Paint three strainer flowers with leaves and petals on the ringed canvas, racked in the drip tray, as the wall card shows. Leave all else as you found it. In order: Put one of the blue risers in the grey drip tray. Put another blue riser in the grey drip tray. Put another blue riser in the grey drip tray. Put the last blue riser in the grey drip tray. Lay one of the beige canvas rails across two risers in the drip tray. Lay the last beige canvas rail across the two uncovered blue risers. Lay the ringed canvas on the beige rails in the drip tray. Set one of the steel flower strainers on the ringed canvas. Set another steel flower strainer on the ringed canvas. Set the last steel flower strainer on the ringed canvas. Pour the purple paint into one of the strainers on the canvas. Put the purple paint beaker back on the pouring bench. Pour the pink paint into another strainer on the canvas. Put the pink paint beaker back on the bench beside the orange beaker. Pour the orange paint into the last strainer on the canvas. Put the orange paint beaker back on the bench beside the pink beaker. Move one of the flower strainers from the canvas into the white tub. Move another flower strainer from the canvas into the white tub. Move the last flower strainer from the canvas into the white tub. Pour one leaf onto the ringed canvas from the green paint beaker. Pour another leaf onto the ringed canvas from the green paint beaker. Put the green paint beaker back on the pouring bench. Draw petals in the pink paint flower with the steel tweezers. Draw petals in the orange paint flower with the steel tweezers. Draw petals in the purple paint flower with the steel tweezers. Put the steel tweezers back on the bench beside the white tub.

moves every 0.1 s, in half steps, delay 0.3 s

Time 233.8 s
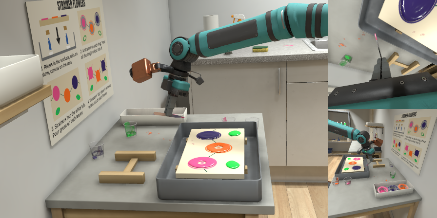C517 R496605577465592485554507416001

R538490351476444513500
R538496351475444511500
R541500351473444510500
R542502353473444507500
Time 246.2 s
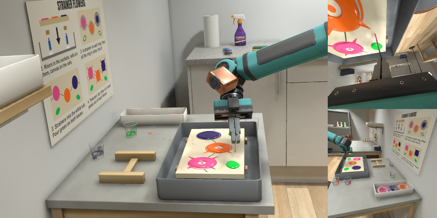C517 R542608516494568427600500491001

R479510564
R500512537
R518510518
R528504517
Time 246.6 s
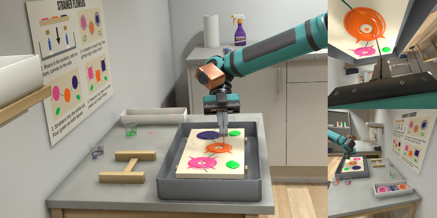C517 R535608531494568427600500491001

R534500520
R535498521
R537498523
R537498523
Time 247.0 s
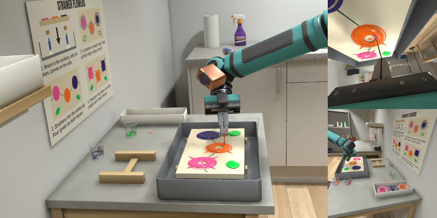C517 R539610535493568427600500491001

R537498523
R535496521
R525488514
R507482504
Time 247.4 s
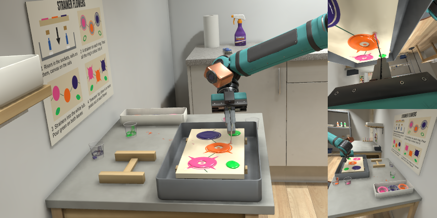C517 R545610539493568427600500491001

R469482483
R431490465
R408498453
R409504455
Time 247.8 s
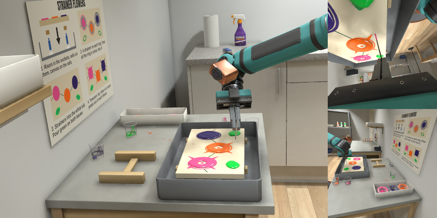C517 R546608540494568427600500491001

R435508475
R462512496
R480510514
R483504525
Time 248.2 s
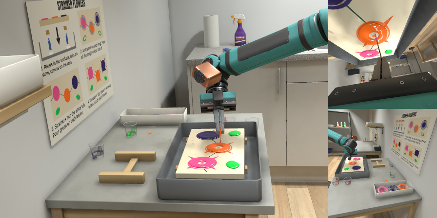C517 R532608533494569427600500492001

R480500531
R477500534
R477498534
R477498534
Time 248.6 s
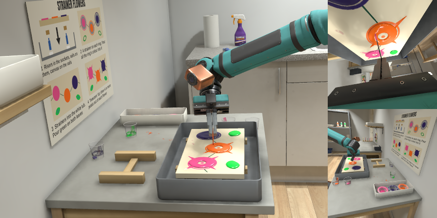C517 R528610537494568427600500491001

R477498534
R480496531
R487488521
R493480510
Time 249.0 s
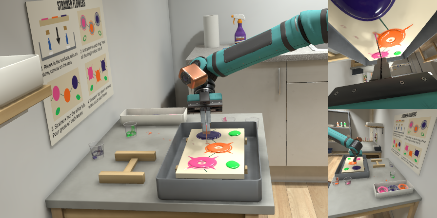C517 R523610543494568427600500491001

R500480500
hold
hold
hold
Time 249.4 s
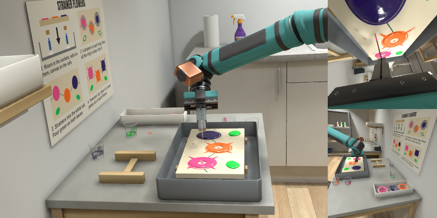C517 R522608546494568427600500492001

R501498499
hold
hold
R507496516
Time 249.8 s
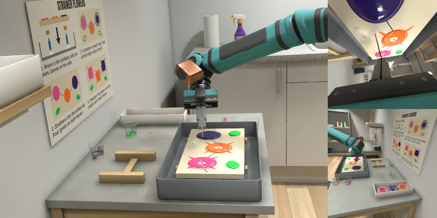C517 R522607546494568427600500491001

R513496533
R518494549
R521496555
R518500547
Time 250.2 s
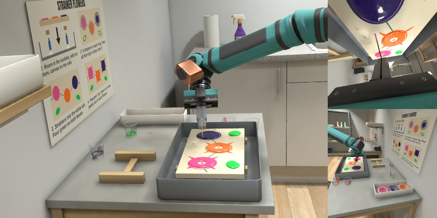C517 R522607548494568427600500491001

R513506533
R503512511
R494516497
R484512484
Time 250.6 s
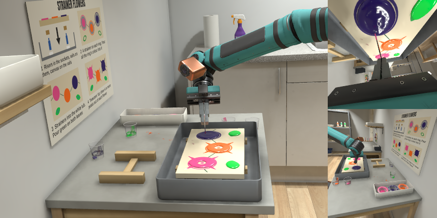C517 R525608557493568427600500491001

R477506477
R475500472
R472498469
R472496469
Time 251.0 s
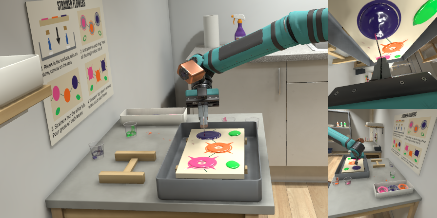C517 R523610556494568427600500492001

R469496469
R469498469
R472496472
R482488479
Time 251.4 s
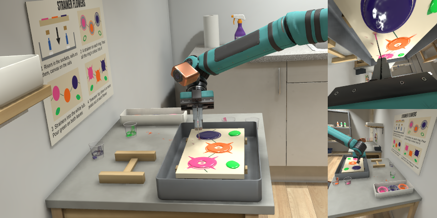C517 R518610551494568427600500492001

R497480492
R533480518
R566488541
R586498555
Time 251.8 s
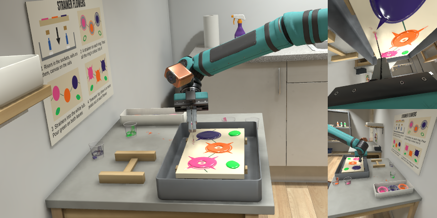C517 R514609547494568427600500492001

R583504552
R559510531
R537514506
R523512483
